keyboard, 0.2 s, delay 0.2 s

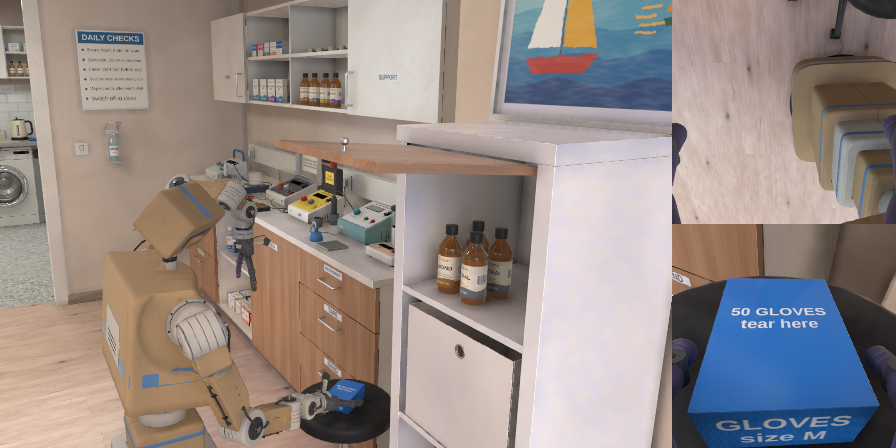R 24 988 1737, 50 33 80, 85 0 -53, 113, tips 0 -67 146, 0 62 147. L -295 649 1885, 0 100 0, 48 0 -88, 126, tips 0 75 146, 0 -74 147. Camera 1578, 0 24 97, 100 0 0

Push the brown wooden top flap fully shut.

R> a9 r25 s14 z8
